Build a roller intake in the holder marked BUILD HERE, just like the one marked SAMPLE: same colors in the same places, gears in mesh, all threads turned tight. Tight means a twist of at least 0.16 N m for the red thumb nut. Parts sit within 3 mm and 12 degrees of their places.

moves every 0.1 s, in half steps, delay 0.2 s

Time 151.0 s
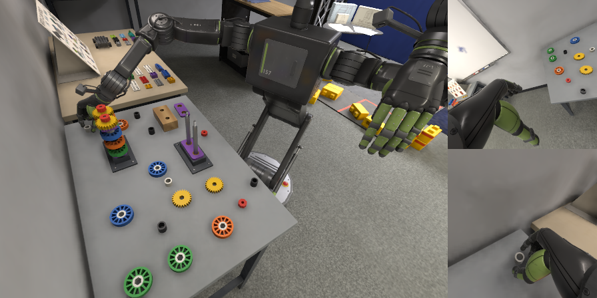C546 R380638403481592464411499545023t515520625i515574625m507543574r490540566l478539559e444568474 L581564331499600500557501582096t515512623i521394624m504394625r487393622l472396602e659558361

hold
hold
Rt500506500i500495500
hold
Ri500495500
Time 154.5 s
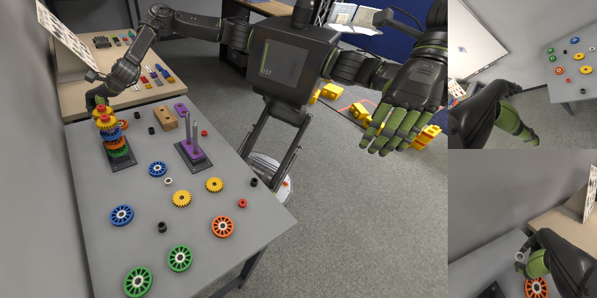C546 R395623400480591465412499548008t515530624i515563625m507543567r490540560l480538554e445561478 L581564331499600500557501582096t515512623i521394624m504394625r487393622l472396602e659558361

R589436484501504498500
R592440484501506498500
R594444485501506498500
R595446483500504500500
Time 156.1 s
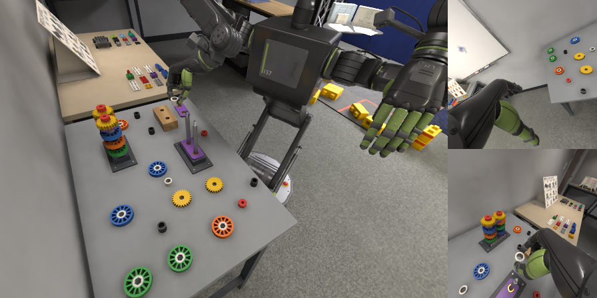C546 R471590387475591468420499559008t515530624i515563625m507543567r490540560l480538554e469526451 L581564330499600500557501582096t515512623i521394624m504394625r487393622l472396602e658558361

hold
hold
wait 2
R497500505
hold
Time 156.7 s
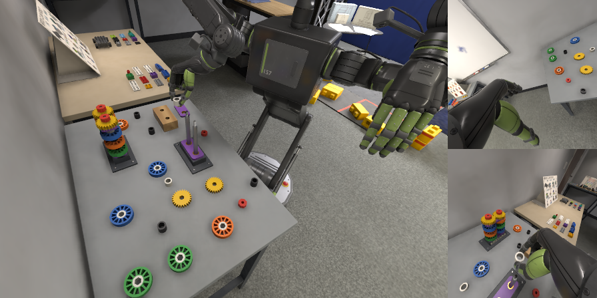C546 R472590386475591468419499559008t515530624i515563625m507543567r490540560l480538554e470525450 L581564331499600500557501582096t515512623i521394624m504394625r487393622l472396602e659558361

hold
hold
R518500494
R536504487
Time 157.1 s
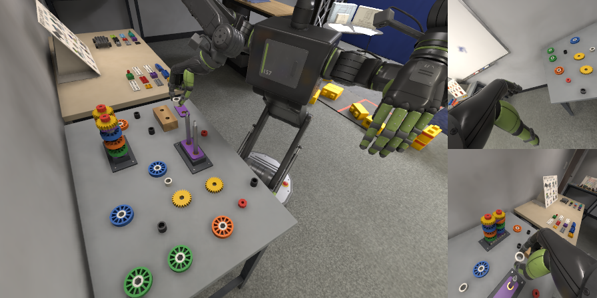C546 R471591387475591468419499559008t515530624i515563625m507543567r490540560l480538554e470525451 L581564331499600500557501582096t515512623i521394624m504394625r487393622l472396602e659558361

R537512485
R528520489
R514524497
R503524502
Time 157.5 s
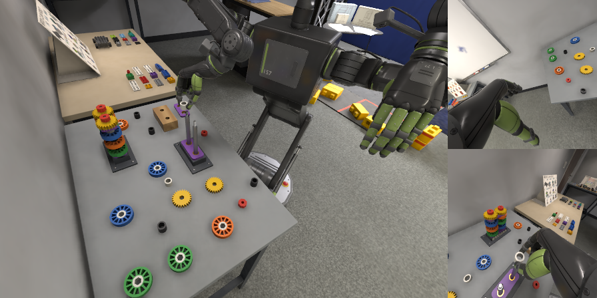C546 R478593384475591468419499559008t515531624i515563625m507543567r490540560l480538554e473526446 L582564330499600500557501582096t515512623i521394624m504394625r487393622l472396602e659558361

R498528503
R499530502
R501536503
R501544503
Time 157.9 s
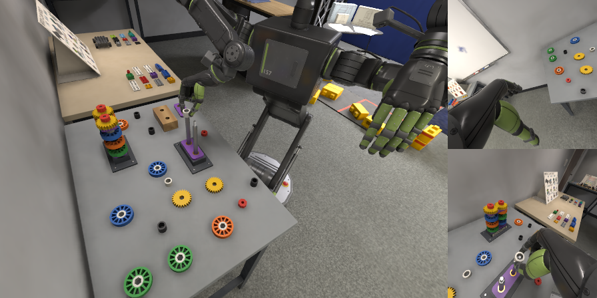C546 R479599383475591468420499559008t515531624i515563625m507543567r490540560l480538554e474528443 L581564331499600500557501582096t515512623i521394624m504394625r487393622l472396602e658558361

R501560503
R501576503e498534473
R499582502e499538471
R501576503e491552473
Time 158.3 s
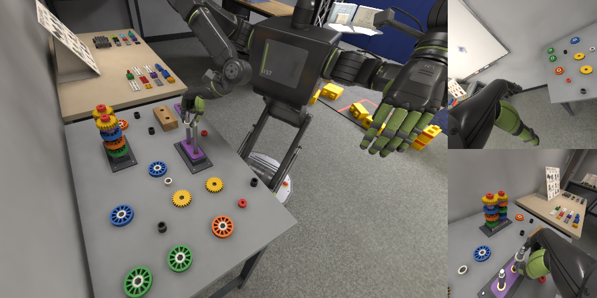C546 R479611383475591468419499559008t515531624i515563625m507543567r490540560l480538554e473533439 L581564331499600500557501582096t515512623i521394624m504394625r487393622l472396602e658558361

R501560503499500497500e482556484
R499542502e487542490
R498520503
R501504503
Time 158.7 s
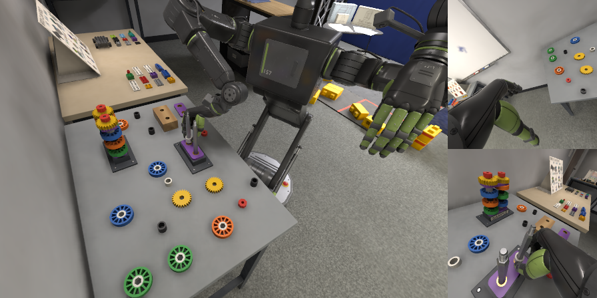C546 R479627383476592468419500559008t515531624i515563625m507543567r490540560l480538554e471544433 L581564330499600500557501582096t515512623i521394624m504394625r487393622l472396602e659558361

hold
hold
hold
Rt501506499i501495499l500499500
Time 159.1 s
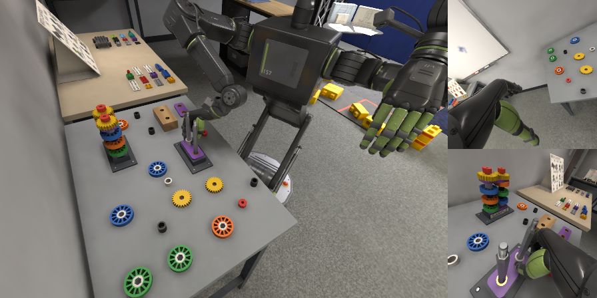C546 R479628383476592468419500559008t515531624i515563625m507543567r490540560l480538554e470547433 L581564331499600500557501582096t515512623i521394624m504394625r487393622l472396602e659558361

Rt500502500i500498500l500500501
Rt500499500i500501500l500501500
Rt500497500i500503500l500501500
Rt500495500i500505500
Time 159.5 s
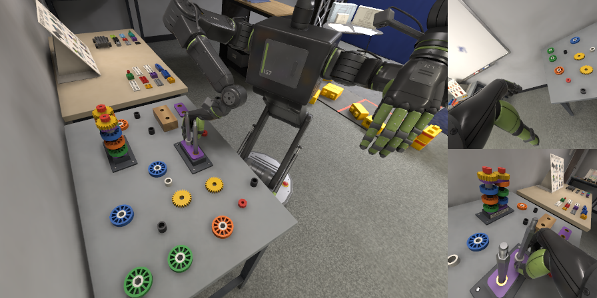C546 R479628383476592468419500559009t515530625i515564626m507543567r490540560l479538555e470547433 L581564331499600500557501582096t515512623i521394624m504394625r487393622l472396602e659558361

Rt500493500i500507500m500500502r500500502l500500502
Rt500495500i500505500r500501503
Ri500502500r500500504
Rm499500505r500501503l500500502
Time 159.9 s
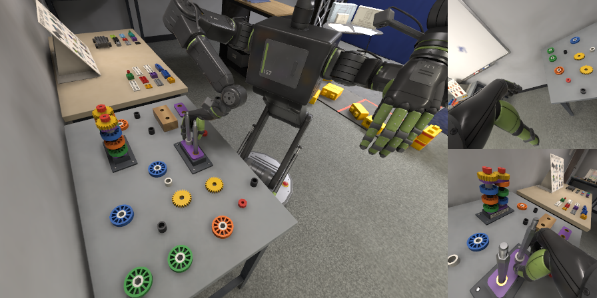C546 R479628383476592468419500559017t515524625i515570626m507543568r490540561l479539555e470546433 L581564331499600500557501582096t515512623i521394624m504394625r487393622l472396602e659558361

Rr500500502
R499494502m500500502r500500502l501500502
R499478502m500501502r500500502
R500456504l500500502
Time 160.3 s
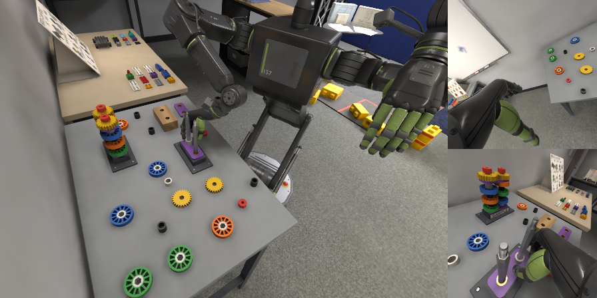C546 R479628383476592468419500559019t515523624i515571626m506543573r490540564l478538557e470546433 L581564331499600500557501582096t515512623i521394624m504394625r487393622l472396602e659558361

R500432504
R499416502499500502500l500501501
R499406502
R499402502
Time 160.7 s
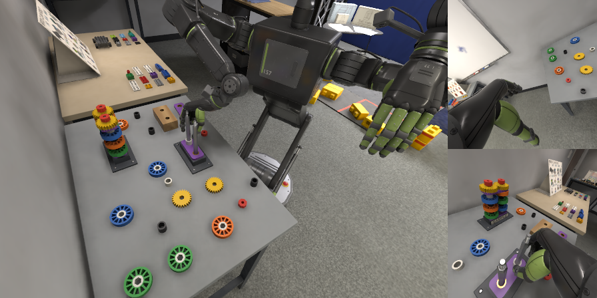C546 R479617383476592468419500559020t515523624i515571626m506544574r490540566l478538559e470541436 L581564331499600500557501582096t515512623i521394624m504394625r487393622l472396602e659558361

R501406503e523438531
R501414503e530438528
R501432503e518460520
R499454502e509480512
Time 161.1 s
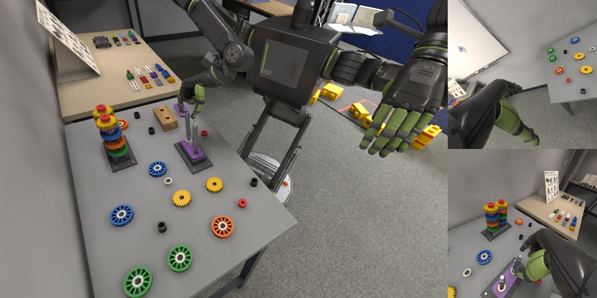C546 R479597383476591467419500559020t515523624i515571626m506544574r490540566l479539560e472530442 L581564331499600500557501582096t515512623i521394624m504394625r487393622l472396602e659558361

R496478502
R498492503
hold
hold
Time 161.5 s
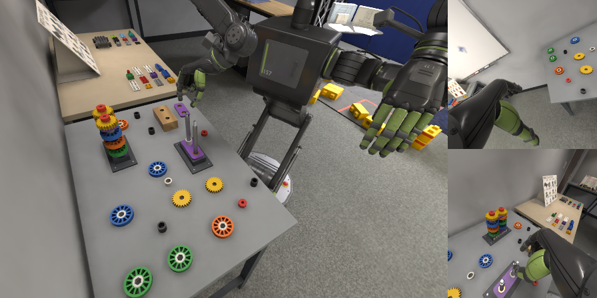C546 R479588383476591468419500559020t515523624i515571626m506544574r490540566l479539560e475524446 L581564331499600500557501582096t515512623i521394624m504394625r487393622l472396602e658558361

hold
B502505496
B506513489
B511523482
R504500493502500501500 B515532475
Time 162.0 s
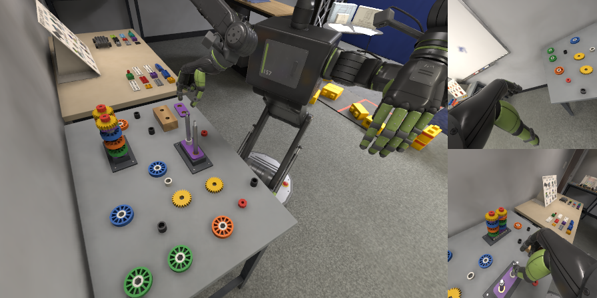C546 R479588383476591467420500560020t515523624i515571626m506544574r490540566l479539560e475524446 L581564330499600500557501582096t515512623i521394624m504394625r487393622l472396602e659558360

B519540469
B522546464
B525550460
B527554457
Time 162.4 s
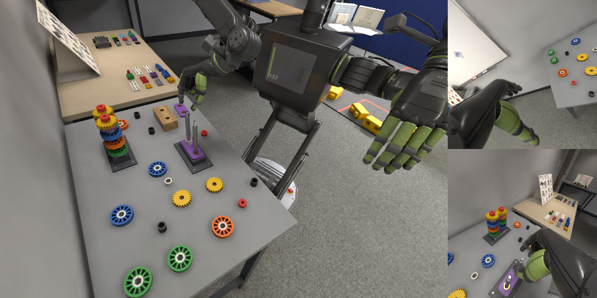C546 R481588378473591470424499565020t515523624i515571626m506544574r490540566l479539560e482524440 L578564318499600500563501578096t515512623i521394624m504394625r487393622l472396602e658558341

B528556455
B528556455
B527554456
B525551459
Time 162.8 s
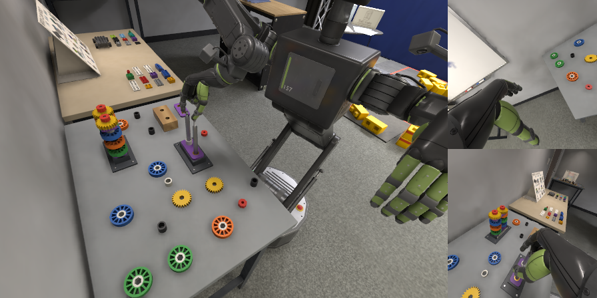C546 R483588367469591474433499575020t515523624i515571626m506544574r490540566l479539560e492524429 L572564295499600500572501569096t515512623i521394624m504394625r487393622l472396602e653558308

B523547463
B520541467
B516533473
B512525480
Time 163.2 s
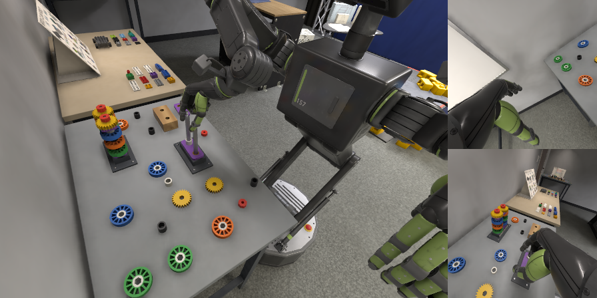C546 R483588356466591478443499582020t515523624i515571626m506544574r490540566l479539560e499524417 L562564273499600500581500559096t515512623i521394624m504394625r487393622l472396602e645558277

B507516487
R500498507 B503507494
hold
hold
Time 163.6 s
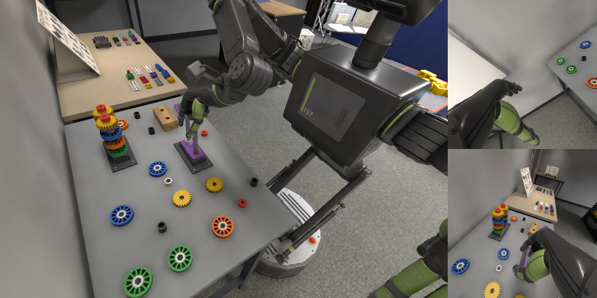C546 R482588351465591480449499586020t515523624i515571626m506544574r490540566l479539560e503524412 L556564263499600501584500554096t515512623i521394624m504394625r487393622l472396602e638558262

hold
hold
R495500481500496500500t500496500i500503500 L501500498
R489504465500490500500t500484500i500515500
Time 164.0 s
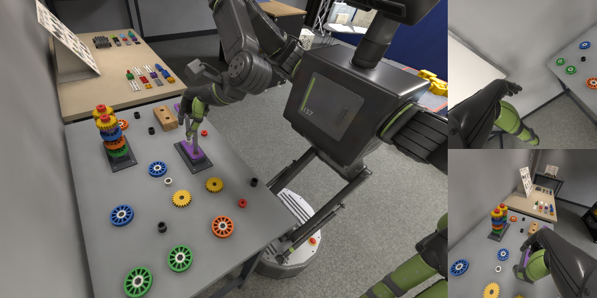C546 R482588352465591480449499586020t515523624i515571626m506544574r490540566l479539560e503524411 L556564264499600500584501554096t515512623i521394624m504394625r487393622l472396602e638558261

R484516453500480500500t500481500i499519500
R482526442500472500500
R479532435500466500500i500507499
R478536433497464501500
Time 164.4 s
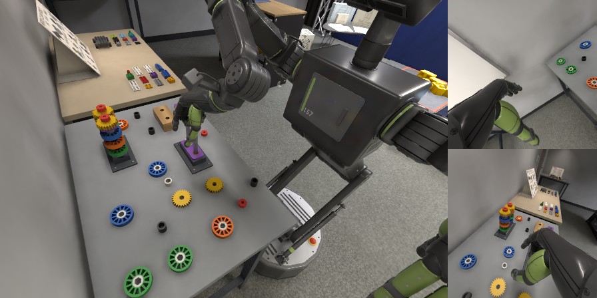C546 R480590344467592478442499582038t515510625i515584626m506544574r490540566l479539560e503526407 L556564263499600500584501554096t515512623i521394624m504394625r487393622l472396602e639558261

R478536433497462501500
R478536433498462499500
R480538434500462500500
R479538435499464502500
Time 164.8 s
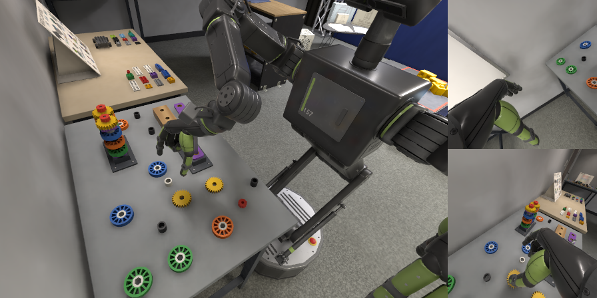C546 R476598329474592470423499564049t515503624i515591625m506544574r490540566l479539560e501532400 L556564263499600500584501554096t515512623i521394624m504394625r487393622l472396602e638558261

R478538433497464501500
R478538433497462501500
R478538433497462501500
R478540433498462499500
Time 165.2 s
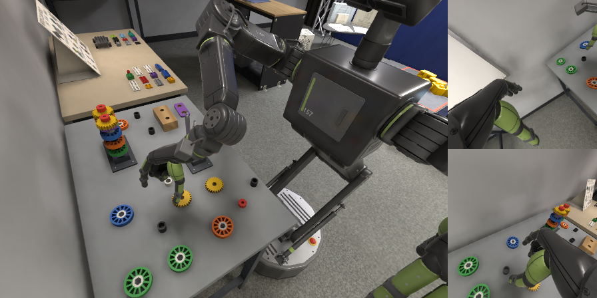C546 R471607313484592464408500540049t515503624i515591625m506544574r490540566l479539560e499541394 L556564263499600500584501554096t515512623i521394624m504394625r487393622l472396602e638558261

R477540434498462499500
R479540435497464501500
R480540436497466501500
R483540440497466501500
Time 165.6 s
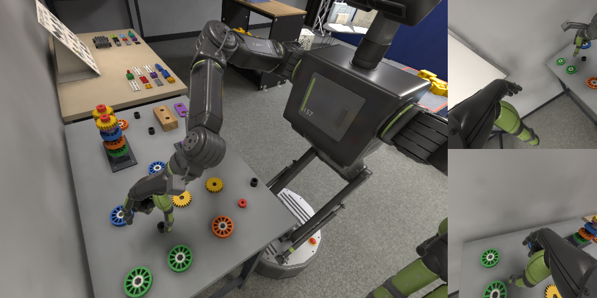C546 R467617298496592461401501512049t515503624i515591625m506544574r490540566l479539560e498551388 L556564263499600500584501554096t515512623i521394624m504394625r487393622l472396602e639558261

R486534454497474501500e508562475
R489528468499484502500e510560476
R493520481499492502500e510544483
R497512493e506526490
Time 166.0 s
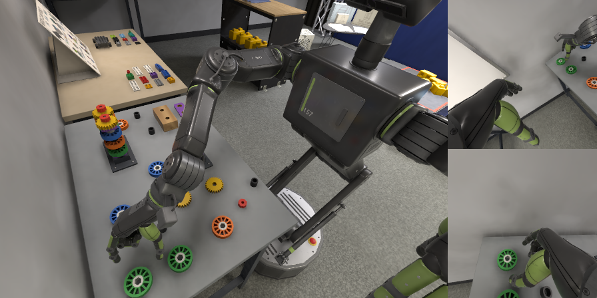C546 R464626285505592460401501489049t515503624i515591625m506544574r490540566l479539560e500564381 L556564263499600500584501554096t515512623i521394624m504394625r487393622l472396602e639558261

R500504500
hold
hold
hold
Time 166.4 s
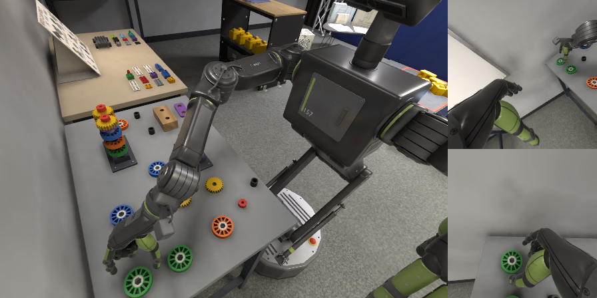C546 R463629282506592461401501485049t515503624i515591625m506544574r490540566l479539560e501570379 L556564263499600500584501554096t515512623i521394624m504394625r487393622l472396602e639558261

R502514489498502499500
R504532479e528546470
R506540483e525556475
R501538494e518544485
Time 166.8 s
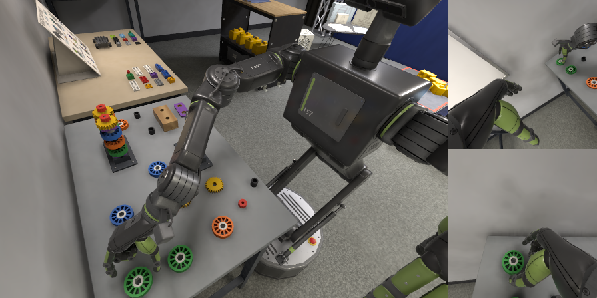C546 R463632280507591460401501486049t515503624i515591625m506544574r490540566l479539560e502572378 L556564264499600500584501554096t515512623i521394624m504394625r487393622l472396602e639558261

R500522500
hold
hold
hold
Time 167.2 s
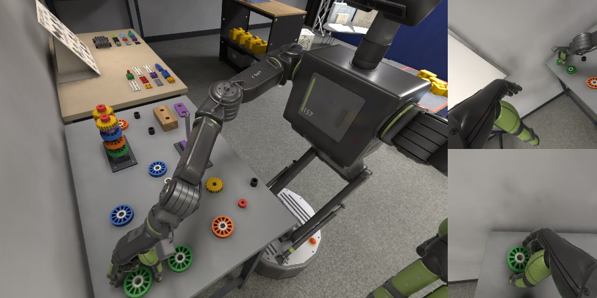C546 R463638278507591460401501486049t515503624i515591625m506544574r490540566l479539560e506581374 L556564263499600500584501554096t515512623i521394624m504394625r487393622l472396602e638558261

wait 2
Rt500505500i500494500
hold
Ri500494500
Rt500504500i500494500
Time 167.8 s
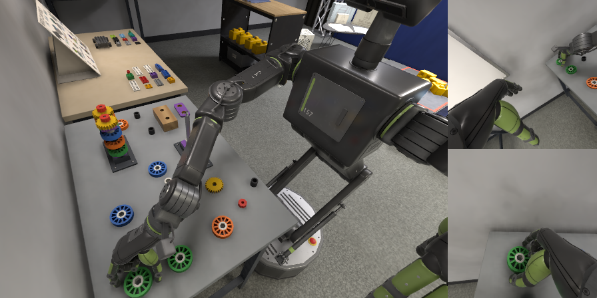C546 R463638278506591460401501486046t515505624i515588625m506544574r490540566l479539560e506580374 L556564263499600500584501554096t515512623i521394624m504394625r487393622l472396602e638558261

Rt500504500i500494500
Ri500495500
Rt500504500i500499500
Rt500503500i500496500m500500499
